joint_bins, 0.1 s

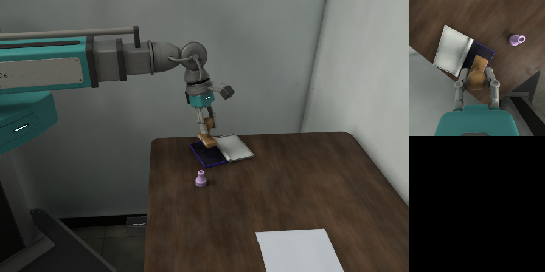R joints -53 45 43 -14 -79 52, 454 453 96, 31 0 -95, 3 -100 1, 29. Torso joints 542. Camera 960 -188 610, -53 65 -55, 77 64 2

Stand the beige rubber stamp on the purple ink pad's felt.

128 128 128 128 128 128 70 128
